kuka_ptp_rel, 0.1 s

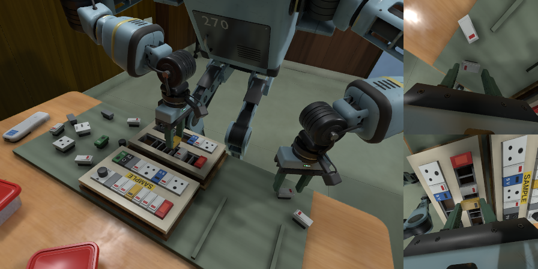R joints 117 12 -102 100 74 -78 1, 452 7 105, 0 -1 -100, 100 0 0, 42. L joints 95 70 -88 120 63 -70 83, 409 336 63, 0 -1 -100, 47 -88 0, 52. Torso joints 182. Base. Camera 869 272 519, -72 -31 -62, -47 88 9

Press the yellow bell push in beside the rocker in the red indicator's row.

R: PTP_REL {A1 -0.04, A2 0.13, A3 0.06, A4 0.13, A5 -0.05, A6 0.20, A7 -0.23}
R: GRIP(30.8)
L: PTP_REL {A1 -0.04, A2 0.01, A3 -0.01, A4 -0.09, A5 -0.01, A6 0.08, A7 -0.08}
